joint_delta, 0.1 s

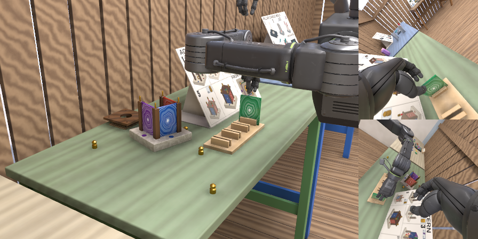R joints 164 69 -138 98 138 -81 -38, 422 -319 383, 0 0 -100, 45 89 0, 21, tips 12 23 104, 20 56 105, 6 56 105, -8 33 55, -18 33 50. L joints 90 -3 -93 91 93 -51 -4, 367 -218 136, 0 2 -100, 12 99 2, 19, tips 13 -23 104, 20 -55 105, 5 -55 105, -9 -34 55, -18 -33 50. Torso joints 732. Base. Camera 30 973 502, 43 -83 -36, -89 -46 -1

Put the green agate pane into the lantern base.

R500499501498501499500501t500500500r500500500l500500500 L475485498478482489492501t500500500i500500500m500500500r500500499l500500500 T499
